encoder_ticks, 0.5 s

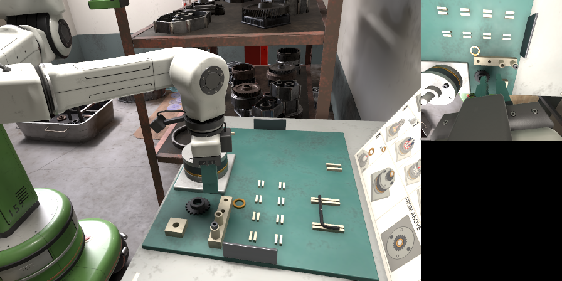R joints 75 90 -96 121 88 -85 34, 759 -182 115, -1 0 -100, 21 -98 0, 20. Torso joints 353. Base. Camera 893 -651 507, -22 83 -52, 97 21 -8
2903,3076,956,3430,3045,1082,2438,20,353,0,0,2048

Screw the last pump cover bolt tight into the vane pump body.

2918,3077,926,3338,3036,1116,1688,20,354,0,0,2048
